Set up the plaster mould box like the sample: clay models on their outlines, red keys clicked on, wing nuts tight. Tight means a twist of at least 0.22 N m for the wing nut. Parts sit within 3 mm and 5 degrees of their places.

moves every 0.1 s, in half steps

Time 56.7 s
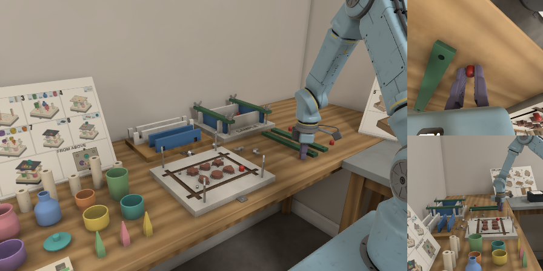C523 R581613469501600500484500401015e590493427

hold
hold
hold
hold
R496480499500502500500
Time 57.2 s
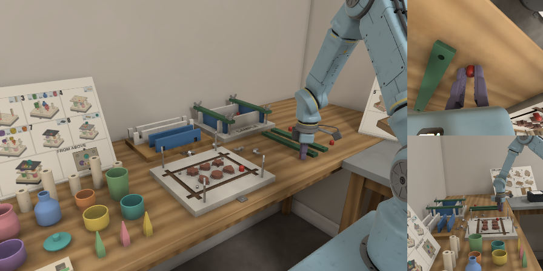C523 R581613469501600500484500401015e590493427

R484460499500508500500
R444466494502524500500
R404486489500540500500
R387494485500546500500
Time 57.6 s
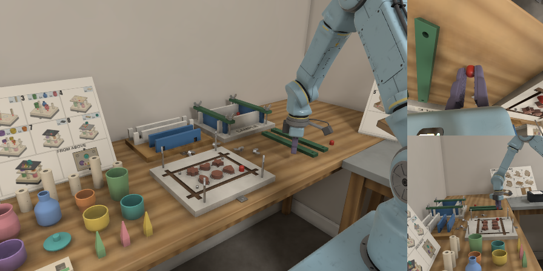C523 R569607468501600500466500406015e582489423

R387494485500550500500
R385494485500550500500
R381494484500550500500
R385494485500550500500
